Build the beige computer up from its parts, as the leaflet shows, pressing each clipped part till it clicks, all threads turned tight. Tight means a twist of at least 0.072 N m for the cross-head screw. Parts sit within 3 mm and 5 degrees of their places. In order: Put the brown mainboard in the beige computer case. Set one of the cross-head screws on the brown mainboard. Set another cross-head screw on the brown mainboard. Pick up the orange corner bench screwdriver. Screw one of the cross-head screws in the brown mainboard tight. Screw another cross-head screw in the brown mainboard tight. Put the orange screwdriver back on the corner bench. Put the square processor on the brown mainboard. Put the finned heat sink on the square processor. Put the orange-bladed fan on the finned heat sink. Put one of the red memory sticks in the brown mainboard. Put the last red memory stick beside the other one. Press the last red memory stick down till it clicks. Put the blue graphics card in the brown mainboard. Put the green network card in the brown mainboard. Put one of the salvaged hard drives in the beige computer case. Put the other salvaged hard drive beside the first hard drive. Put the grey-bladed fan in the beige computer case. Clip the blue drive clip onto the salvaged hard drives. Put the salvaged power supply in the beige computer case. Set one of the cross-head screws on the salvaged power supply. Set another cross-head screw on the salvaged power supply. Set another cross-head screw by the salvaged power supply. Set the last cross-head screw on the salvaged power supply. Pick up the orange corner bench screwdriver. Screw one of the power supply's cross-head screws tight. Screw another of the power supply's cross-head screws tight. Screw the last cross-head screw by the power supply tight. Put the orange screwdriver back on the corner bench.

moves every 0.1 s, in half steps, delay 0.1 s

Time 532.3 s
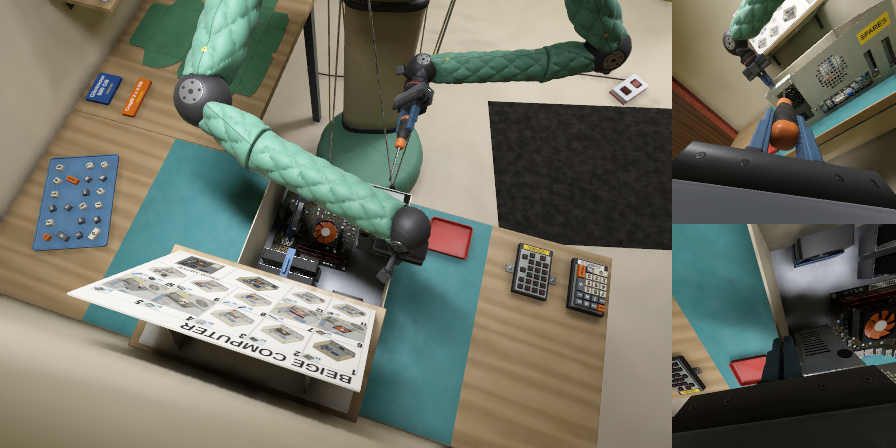C569 R535747321500600500404500529003e430680393 L545745412471500404434572520028e685729468

L490498508531500601500e492514523
L487498508531500601500e489516524
L487498508530500602500e489516524
L487498508530500602500e490516522
L489496509529500600500e490514522
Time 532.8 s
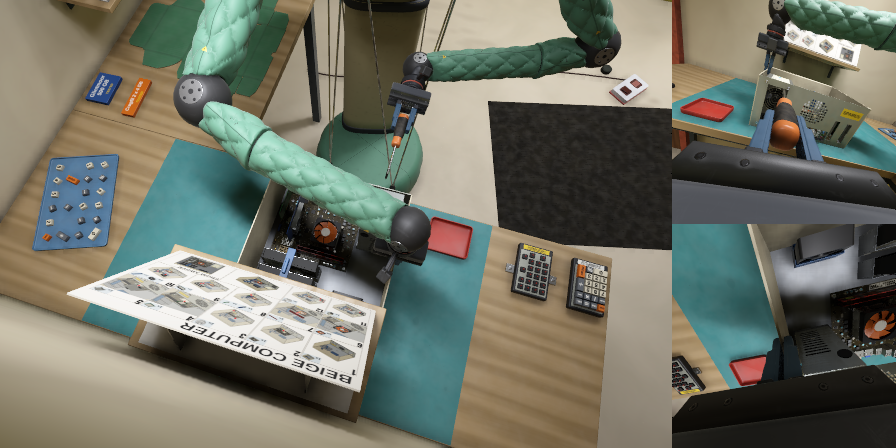C569 R535747321500600500404500529003e430680393 L543745413471500404406483529028e683733476

L489496509529502600500e490512522
L488496507529502600500e488514521
L488498504526500590500e486514517
L487498494519500564500
L490498486510500536500
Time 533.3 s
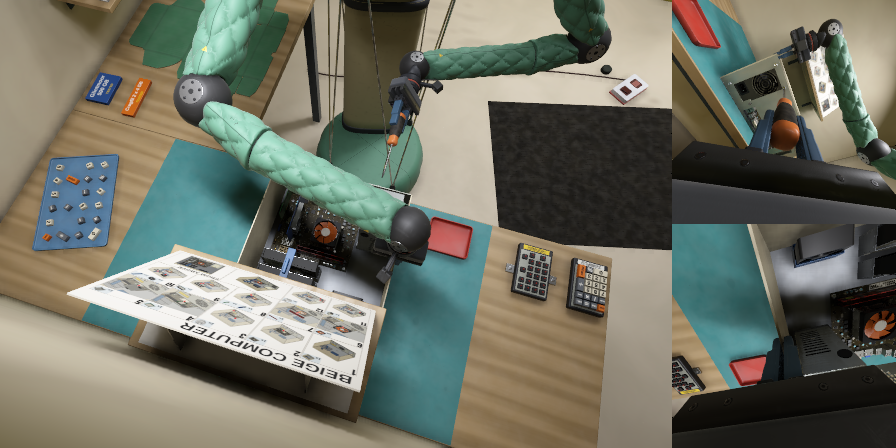C569 R535747321500600500404500529003e431680393 L540745414471500404453413515028e681737483

L492498487504500515500
L494498494502500508500
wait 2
L498498503500500500500
hold
L497498501
